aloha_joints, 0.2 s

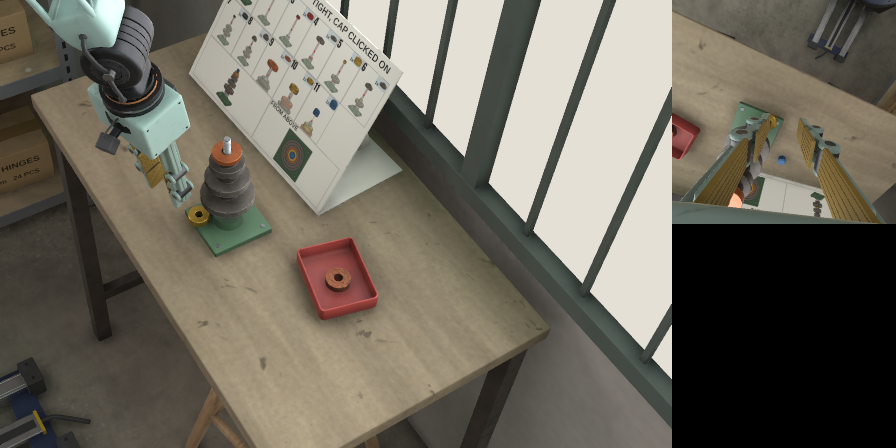R joints 20 39 114 21 19 -55, 744 -217 114, 18 6 -98, -28 96 1, 47. Torso joints 161. Camera 309 -1225 1379, 39 49 -78, 84 -54 7
[0.347, 0.680, 1.997, 0.367, 0.331, -0.966, 0.27, 0.161]

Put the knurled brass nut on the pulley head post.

[0.341, 0.709, 2.047, 0.488, 0.169, -0.797, 0.27, 0.161]
